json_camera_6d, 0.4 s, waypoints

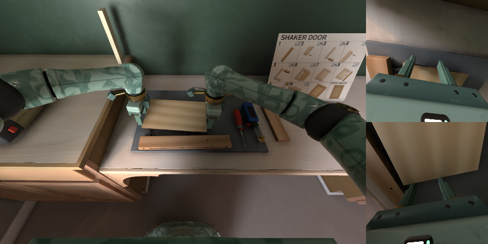R 112 -9 590, 1 60 80, 7 -79 60, 55. L -179 -23 604, -6 59 80, 8 -80 59, 56. Base. Head 0 53. Camera 1270, 0 -60 -80
{"right": {"position": [0.112, -0.009, 0.590], "rotation": [-0.997, -0.053, 0.052, 0.074, -0.795, 0.602], "gripper": 0.055}, "left": {"position": [-0.179, -0.023, 0.604], "rotation": [-0.995, -0.100, -0.007, 0.076, -0.800, 0.595], "gripper": 0.056}, "base": [0.000, 0.000, 0.000], "head": [0.000, 0.922]}

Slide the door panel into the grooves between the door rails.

{"right": {"position": [0.097, -0.001, 0.594], "rotation": [-0.998, -0.068, 0.019, 0.065, -0.795, 0.603], "gripper": 0.056}, "left": {"position": [-0.173, -0.014, 0.609], "rotation": [-0.996, -0.088, 0.019, 0.082, -0.798, 0.598], "gripper": 0.056}, "base": [0.000, 0.000, 0.000], "head": [-0.001, 0.922]}
